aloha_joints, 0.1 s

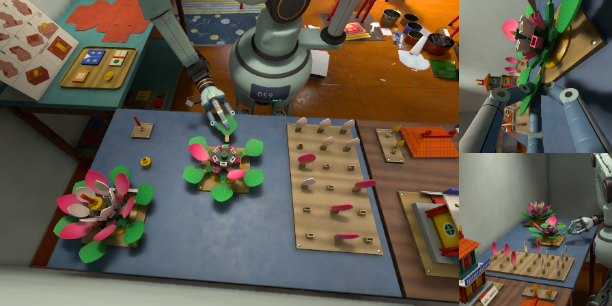R joints 72 63 133 80 76 -6, 239 -150 64, 81 51 -30, -37 5 -93, 1, tips 0 -9 147, 6 4 145, -7 4 145. Torso joints 280. Base. Camera 687 -99 652, -50 -5 -86, -7 100 -1
[1.260, 1.096, 2.327, 1.400, 1.325, -0.113, 0.00, 0.000, -0.009, 0.147, 0.006, 0.004, 0.145, -0.007, 0.004, 0.145, 0.280, 0.000, 0.000, 0.000]

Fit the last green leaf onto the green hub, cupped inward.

[1.260, 1.103, 2.324, 1.402, 1.334, -0.117, 0.00, 0.000, 0.004, 0.140, 0.003, -0.004, 0.142, -0.005, -0.003, 0.142, 0.280, 0.000, 0.000, 0.000]
